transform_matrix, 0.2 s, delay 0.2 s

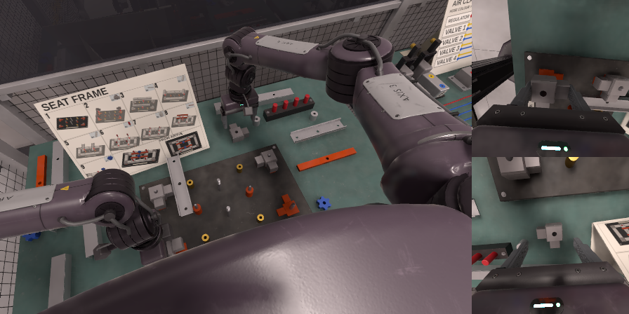R 596 -208 71, 0 0 -100, 0 100 0, 93. L 276 121 74, 0 0 -100, 100 0 0, 68. Base. Head -20 60. Camera 120 -22 707, 47 -17 -87, -34 -94 0
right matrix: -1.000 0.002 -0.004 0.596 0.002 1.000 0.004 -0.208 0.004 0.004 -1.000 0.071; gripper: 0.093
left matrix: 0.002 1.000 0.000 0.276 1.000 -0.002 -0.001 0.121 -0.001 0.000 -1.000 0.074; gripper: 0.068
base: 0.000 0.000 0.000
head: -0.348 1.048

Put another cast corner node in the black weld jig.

left matrix: 0.002 1.000 0.000 0.277 1.000 -0.002 -0.002 0.120 -0.002 0.000 -1.000 0.066; gripper: 0.059
